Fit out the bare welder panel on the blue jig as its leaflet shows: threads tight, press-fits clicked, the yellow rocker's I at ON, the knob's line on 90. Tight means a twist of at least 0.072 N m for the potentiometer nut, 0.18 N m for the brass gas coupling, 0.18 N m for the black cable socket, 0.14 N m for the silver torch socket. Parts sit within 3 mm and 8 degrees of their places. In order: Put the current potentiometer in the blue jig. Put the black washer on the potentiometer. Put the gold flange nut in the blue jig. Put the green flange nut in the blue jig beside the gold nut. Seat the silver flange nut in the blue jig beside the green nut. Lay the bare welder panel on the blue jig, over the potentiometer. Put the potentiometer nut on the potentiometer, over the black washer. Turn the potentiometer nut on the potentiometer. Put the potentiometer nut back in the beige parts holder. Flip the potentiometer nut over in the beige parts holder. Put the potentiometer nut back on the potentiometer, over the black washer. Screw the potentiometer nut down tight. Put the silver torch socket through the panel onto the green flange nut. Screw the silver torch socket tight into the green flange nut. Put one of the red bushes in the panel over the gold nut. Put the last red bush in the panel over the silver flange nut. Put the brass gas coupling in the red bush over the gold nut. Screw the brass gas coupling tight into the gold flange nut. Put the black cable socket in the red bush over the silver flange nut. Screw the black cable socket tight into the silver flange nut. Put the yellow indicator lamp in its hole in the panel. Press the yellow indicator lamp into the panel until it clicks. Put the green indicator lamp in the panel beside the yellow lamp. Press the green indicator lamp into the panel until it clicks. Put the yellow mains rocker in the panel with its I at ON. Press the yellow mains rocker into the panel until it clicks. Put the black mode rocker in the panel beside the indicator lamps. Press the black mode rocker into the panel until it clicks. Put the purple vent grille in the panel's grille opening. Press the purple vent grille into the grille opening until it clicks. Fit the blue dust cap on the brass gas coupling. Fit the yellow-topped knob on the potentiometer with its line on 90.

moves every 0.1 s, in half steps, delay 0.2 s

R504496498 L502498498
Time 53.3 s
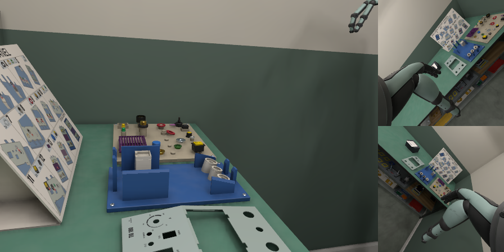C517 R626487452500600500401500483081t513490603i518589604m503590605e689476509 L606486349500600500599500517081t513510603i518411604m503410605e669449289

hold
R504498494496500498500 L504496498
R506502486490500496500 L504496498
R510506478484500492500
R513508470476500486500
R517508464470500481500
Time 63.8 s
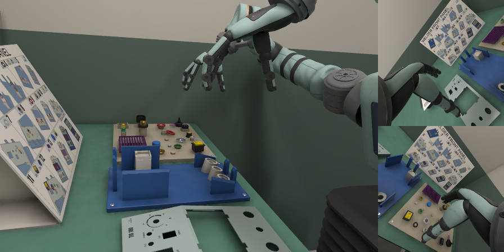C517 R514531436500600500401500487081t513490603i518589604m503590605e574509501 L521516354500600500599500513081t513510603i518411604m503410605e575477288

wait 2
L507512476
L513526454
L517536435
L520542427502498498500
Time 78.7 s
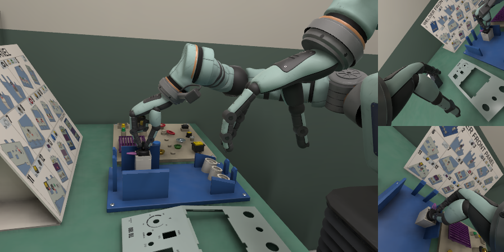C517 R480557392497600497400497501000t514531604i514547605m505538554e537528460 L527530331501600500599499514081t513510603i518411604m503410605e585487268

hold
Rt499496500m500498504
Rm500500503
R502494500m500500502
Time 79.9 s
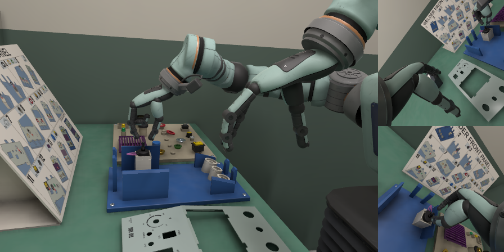C517 R480552392497600497400497501009t513524604i513555605m506537561e537525459 L527530331501600500599499514081t513510603i518411604m503410605e585487268

Ri499501500m500500501
Rt500494501i499508502
Rt500482502i499520502
Rt500472500i500528499
Rt500471498i501526497
hold
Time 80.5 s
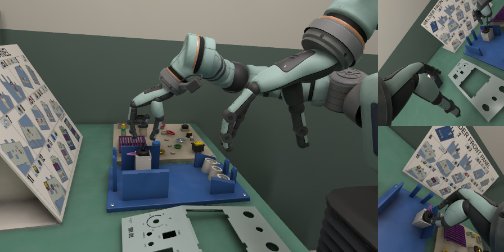C517 R480552392497600497400497501019t512518606i512563607m506537562e537525459 L527530331501600500599499514081t513510603i518411604m503410605e585487268

hold
hold
hold
R515504522500502500500t501507500i500496501
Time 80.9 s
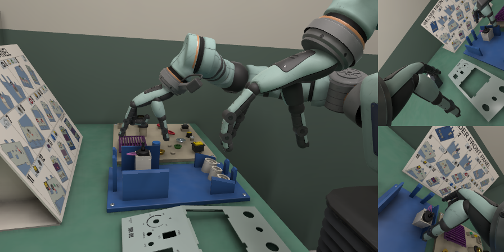C517 R480552392497600497400497501059t512491604i513589604m506537562e537525459 L527530331501600500599499514081t513510603i518411604m503410605e585487268

R530510545500506500500t501511498i500491500
R542514565500510500500t500514492i500490497
R548516578502512498500t500514487i500488489
R553518581502514498500t500511489i500489487
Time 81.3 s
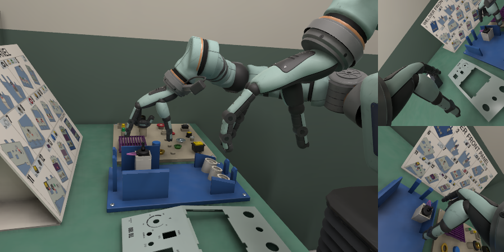C517 R483554397497600497400497503052t513496604i513584605m506537562e539526464 L526530331501600501599499514081t513510603i518411604m503410605e585487268

R553520581502514498500t500511493i500490490
R553520581501514496500t500509497i500490495
R553520581501514496500t500502499i500498499
R553520581501512496500t500503499i500496499m500500498
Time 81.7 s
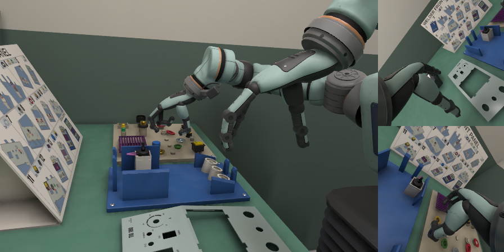C517 R494558414497600498401497512029t513511591i513569592m506537562e548525481 L527530331501600500599499514081t513510603i518411604m503410605e585487268

R551520581504512497500t500502500i500497500m499500500
R545516570502512498500t500502500
R538512558502510498500m500500501
R526508540502508498500i500498500
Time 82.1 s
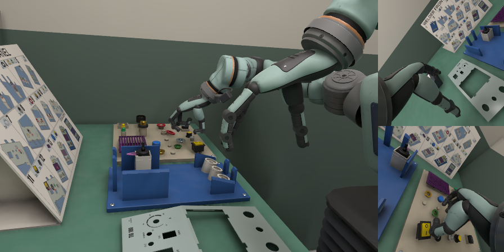C517 R505563432498600499402498522021t513516590i514563591m505537561e562521495 L527530331501600500599499514081t513510603i518411604m503410605e585487268

R517504523t500499500i500499500
R511502514502502498500t500501500i500498500
Ri500500501
R505498503
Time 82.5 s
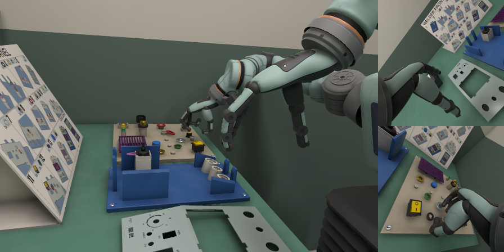C517 R511566441499600499404499527019t513517590i514561591m505537562e571517501 L527530331501600500599499514081t513510603i518411604m503410605e585487268

R502496502i500501500
R502496500
hold
hold
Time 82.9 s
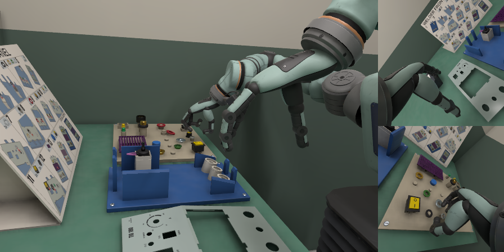C517 R511566442500600500404500528018t513518590i514560592m505537562e572517501 L526530331501600500599499514081t513510603i518411604m503410605e585487268

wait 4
R502496498
hold
hold
R501512494
R498526488
